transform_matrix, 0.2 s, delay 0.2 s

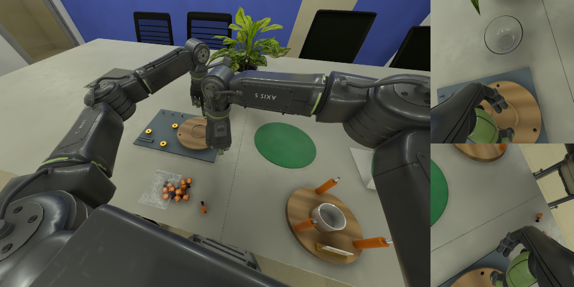R 422 130 122, 50 30 -81, -70 -41 -58, 34, tips 15 23 125, 24 71 126, 6 72 125, -10 40 66, -22 39 59. L 540 231 120, -52 -29 -80, -70 -39 60, 34, tips 15 -22 125, 23 -72 125, 6 -71 125, -10 -40 66, -22 -39 60. Base. Head 20 50. Camera 98 30 508, 60 22 -77, 34 -94 0
right matrix: 0.503 -0.704 0.502 0.422 -0.864 -0.407 0.296 0.130 -0.004 -0.582 -0.813 0.122; gripper: 0.034; thumb: 0.015 0.023 0.125; index: 0.024 0.071 0.126; middle: 0.006 0.072 0.125; ring: -0.010 0.040 0.066; little: -0.022 0.039 0.059
left matrix: 0.489 -0.698 -0.523 0.540 -0.872 -0.391 -0.293 0.231 0.000 0.599 -0.800 0.120; gripper: 0.034; thumb: 0.015 -0.022 0.125; index: 0.023 -0.072 0.125; middle: 0.006 -0.071 0.125; ring: -0.010 -0.040 0.066; little: -0.022 -0.039 0.060
base: 0.000 0.000 0.000
head: 0.351 0.879

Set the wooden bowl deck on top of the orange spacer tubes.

right matrix: 0.503 -0.702 0.503 0.420 -0.864 -0.407 0.296 0.130 -0.003 -0.584 -0.812 0.124; thumb: 0.015 0.022 0.125; index: 0.024 0.071 0.125; ring: -0.010 0.040 0.067; little: -0.021 0.039 0.059
left matrix: 0.489 -0.699 -0.521 0.537 -0.872 -0.391 -0.293 0.231 0.001 0.598 -0.801 0.122; thumb: 0.015 -0.022 0.124; middle: 0.006 -0.072 0.126; little: -0.021 -0.039 0.059
base: 0.022 0.049 0.092
